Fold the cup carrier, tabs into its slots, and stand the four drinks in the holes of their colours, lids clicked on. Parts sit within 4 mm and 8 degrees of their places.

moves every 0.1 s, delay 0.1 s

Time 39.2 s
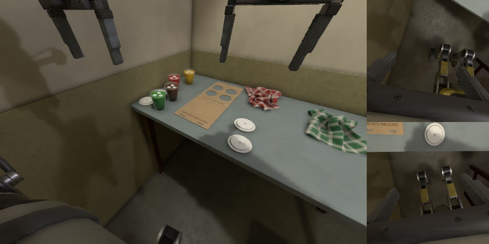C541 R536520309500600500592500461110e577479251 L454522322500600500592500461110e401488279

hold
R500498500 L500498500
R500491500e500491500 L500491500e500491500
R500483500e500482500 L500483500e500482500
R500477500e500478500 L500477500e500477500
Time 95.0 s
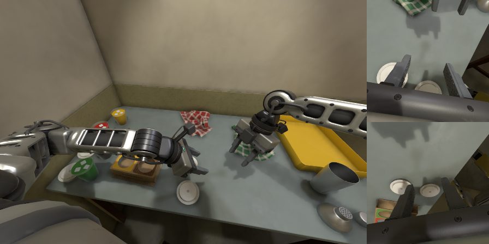C541 R549597308472595486543499410049e607533259 L518600306568571519529499404072e409565301

L462502528490480504500
L451503528489477505500
L445503526489476505500
L439503521488475504500
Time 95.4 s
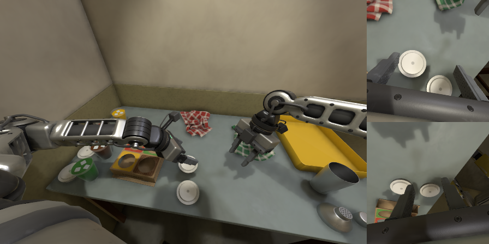C541 R549597308472595486543500410049e607533259 L504601318558577526553489416098e400557297

L435503515488475504500
L434503508489476505500
L434503503489476505500
L434502497488476505500
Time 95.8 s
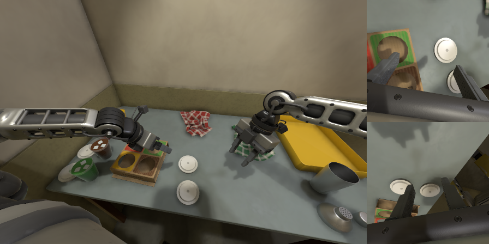C541 R549597308472595486543499410049e607533259 L476602325542586530581481444098e387539285

L436503491488476505500
L440503486488476505500e495459469
L444503482488476505500e498466470
L449502478488476505500
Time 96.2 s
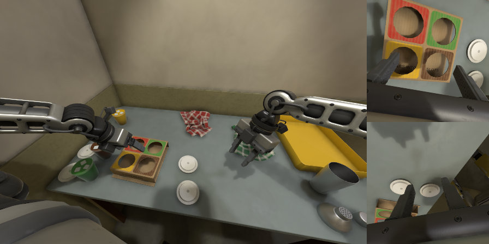C541 R549597308472595486543499410049e607533259 L449603321525593526596480480098e382518271

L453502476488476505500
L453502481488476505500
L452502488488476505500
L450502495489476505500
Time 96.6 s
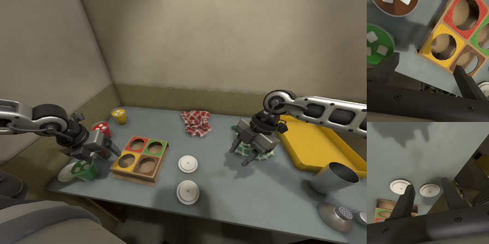C541 R549597308472595486543500410049e607532259 L427604312510598516597487519098e383506260

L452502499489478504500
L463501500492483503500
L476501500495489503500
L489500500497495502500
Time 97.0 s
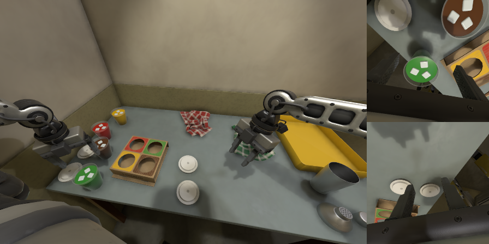C541 R549597308472595486543499410049e607532259 L408604311502600502586497550098e384503259

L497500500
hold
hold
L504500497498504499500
